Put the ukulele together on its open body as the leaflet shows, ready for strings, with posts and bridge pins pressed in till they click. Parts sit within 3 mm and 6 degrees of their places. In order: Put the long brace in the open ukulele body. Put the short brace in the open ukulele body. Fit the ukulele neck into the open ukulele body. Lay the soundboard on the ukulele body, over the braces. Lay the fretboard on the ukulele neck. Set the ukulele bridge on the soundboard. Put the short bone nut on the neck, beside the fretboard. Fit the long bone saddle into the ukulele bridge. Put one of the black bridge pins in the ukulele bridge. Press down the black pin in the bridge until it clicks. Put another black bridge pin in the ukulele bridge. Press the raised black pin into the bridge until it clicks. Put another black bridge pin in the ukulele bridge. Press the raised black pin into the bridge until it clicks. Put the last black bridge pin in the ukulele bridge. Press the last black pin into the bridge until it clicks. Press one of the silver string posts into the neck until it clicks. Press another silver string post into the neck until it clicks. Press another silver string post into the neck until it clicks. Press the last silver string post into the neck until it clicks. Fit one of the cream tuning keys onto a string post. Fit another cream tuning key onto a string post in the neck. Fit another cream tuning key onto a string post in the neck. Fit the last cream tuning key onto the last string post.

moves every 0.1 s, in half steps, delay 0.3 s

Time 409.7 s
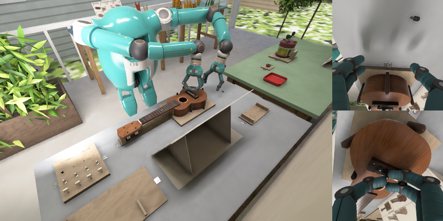C542 R533637440491594467594498466000t500490630i512509631m488503629e467576440 L567646465475595482559500419090t500554645i512447647m488447647e574565546

hold
R500502498
R500504498
R500504500
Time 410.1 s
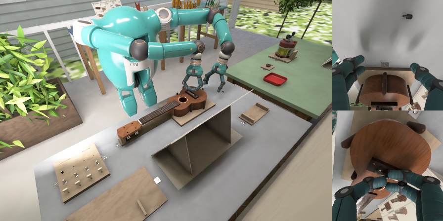C542 R533637440491594467594498466000t500490630i512509631m488503629e467576440 L568646463475595482556499417090t500554645i512447647m488447647e575566544

R500504502
hold
hold
hold
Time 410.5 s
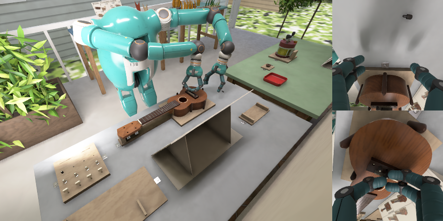C542 R533637440491594467594498466000t500490630i512509631m488503629e467576440 L568646463475595482557499418090t500554645i512447647m488447647e575566544

R500502500
hold
hold
hold
